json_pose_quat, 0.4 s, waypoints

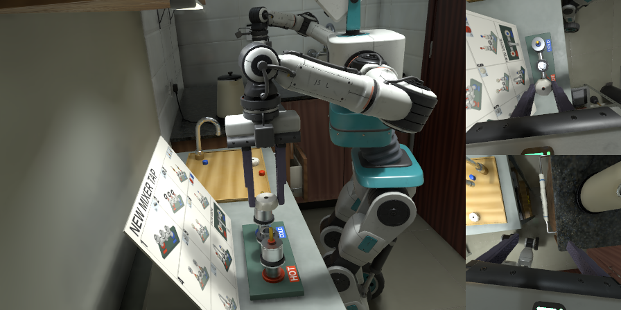R 400 -241 1070, 0 0 -100, 0 -100 0, 128. L 280 652 1019, 0 -1 -100, -97 -22 0, 44. Base. Camera 188 1274 1367, 22 -90 -37, -98 -20 -9
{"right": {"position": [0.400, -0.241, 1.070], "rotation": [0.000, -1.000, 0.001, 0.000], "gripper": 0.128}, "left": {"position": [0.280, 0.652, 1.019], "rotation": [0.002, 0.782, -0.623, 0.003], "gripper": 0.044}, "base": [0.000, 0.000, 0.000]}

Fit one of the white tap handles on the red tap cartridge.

{"right": {"position": [0.401, -0.241, 1.070]}, "left": {"position": [0.276, 0.660, 1.011], "rotation": [-0.001, 0.783, -0.621, 0.000], "gripper": 0.034}, "base": [-0.001, 0.000, 0.000]}
